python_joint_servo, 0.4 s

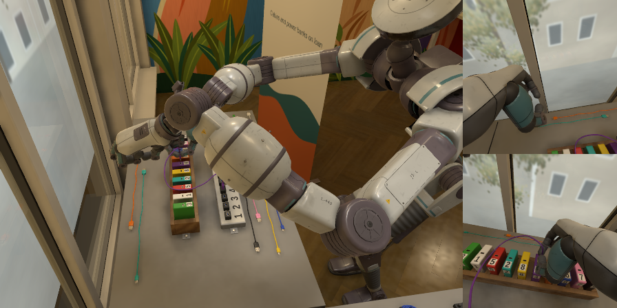R joints 97 36 -64 103 41 -72 78, 842 -24 128, 11 37 -92, 99 -16 6, 0, tips 22 47 134, 28 67 137, 9 55 79. L joints 105 37 -48 85 55 -77 52, 944 192 294, 12 -35 -93, -98 -17 -6, 7, tips 24 -39 133, 27 -77 135, 9 -54 93. Torso joints 370. Base. Camera 811 942 880, -12 -78 -61, -99 15 0
right.servo_j([1.699, 0.626, -1.121, 1.805, 0.715, -1.255, 1.365])
right.gripper.move(0.000)
right.move_thumb(0.022, 0.047, 0.134)
right.move_index(0.028, 0.067, 0.137)
right.move_middle(0.009, 0.055, 0.079)
left.servo_j([1.835, 0.651, -0.839, 1.479, 0.960, -1.348, 0.902])
left.gripper.move(0.007)
left.move_thumb(0.024, -0.039, 0.133)
left.move_index(0.027, -0.077, 0.135)
left.move_middle(0.009, -0.054, 0.093)
torso.move(0.370)
base.move(0.000, 0.000, 0.000)

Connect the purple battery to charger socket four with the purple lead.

right.servo_j([1.680, 0.622, -1.125, 1.801, 0.694, -1.241, 1.369])
right.move_thumb(0.028, 0.072, 0.118)
right.move_index(0.033, 0.044, 0.120)
left.move_thumb(0.024, -0.038, 0.133)
